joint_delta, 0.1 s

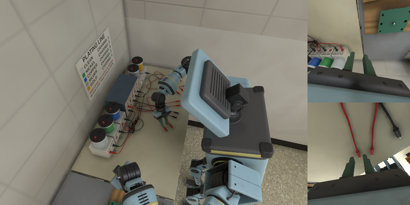R joints 104 46 -107 110 106 -66 -81, 371 -157 46, -32 29 -90, -67 -74 0, 26. L joints 128 67 -104 117 85 -69 32, 496 302 222, 40 -14 -90, 34 94 0, 26. Torso joints 469. Base. Camera 265 535 1109, 17 -62 -77, -96 -27 1

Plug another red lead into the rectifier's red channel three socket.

R486484479496483528502500 B500500500
